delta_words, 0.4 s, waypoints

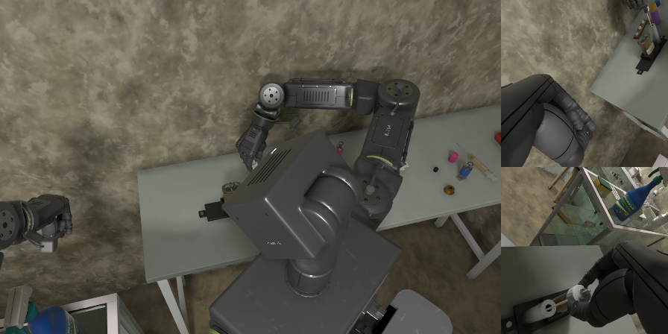R 8 830 683, 0 100 0, -60 0 -80, 8, tips 13 24 104, 13 53 105, 6 38 53, -8 34 48, -18 34 43. L -343 646 372, 0 100 0, -15 0 -99, 0, tips 17 -37 67, 14 -40 105, 5 -37 63, -8 -34 56, -18 -33 50. Base. Camera 1902, 0 78 63, 100 0 0

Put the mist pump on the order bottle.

R left 41 up 44 near 9 cw 8 close 8t503520493i503481493m500500500r500501499l500501499 L right 0 tipaway 0t500500500i500500501m500500501r500500500l501500500 B500500500
